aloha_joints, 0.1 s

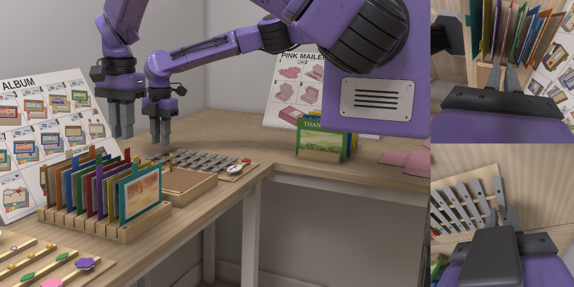R joints 84 26 72 45 -54 -85 -39, 654 -274 28, 0 0 -100, 99 -14 0, 23. L joints 124 14 40 87 -28 -69 -32, 543 100 147, 0 0 -100, 100 -10 0, 15. Torso joints 805. Base. Camera -8 974 400, 35 -90 -26, -93 -37 1
[2.167, 0.236, 0.693, 1.510, -0.490, -1.205, -0.554, 0.16, 1.474, 0.451, 1.249, 0.789, -0.942, -1.482, -0.678, 0.24, 0.805, 0.000, 0.000, 0.000]

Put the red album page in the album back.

[2.165, 0.232, 0.689, 1.515, -0.499, -1.194, -0.551, 0.16, 1.475, 0.451, 1.249, 0.790, -0.942, -1.482, -0.677, 0.24, 0.805, 0.000, 0.000, 0.000]
